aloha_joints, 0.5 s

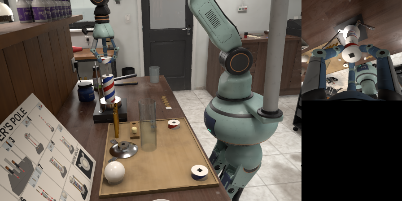R joints 6 26 71 0 79 138, 557 -54 276, 1 -1 -100, -80 -60 0, 44, tips 0 -30 146, 26 15 146, -26 15 146. Torso joints 314. Base. Camera 454 982 494, -8 -92 -39, -99 10 -3
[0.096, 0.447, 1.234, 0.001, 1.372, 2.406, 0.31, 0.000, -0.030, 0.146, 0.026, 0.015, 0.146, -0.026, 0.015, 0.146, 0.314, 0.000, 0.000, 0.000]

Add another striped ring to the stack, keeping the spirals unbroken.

[0.096, 0.452, 1.271, 0.001, 1.330, 2.407, 0.20, 0.000, -0.017, 0.142, 0.011, 0.006, 0.140, -0.010, 0.005, 0.140, 0.314, 0.000, 0.000, 0.000]
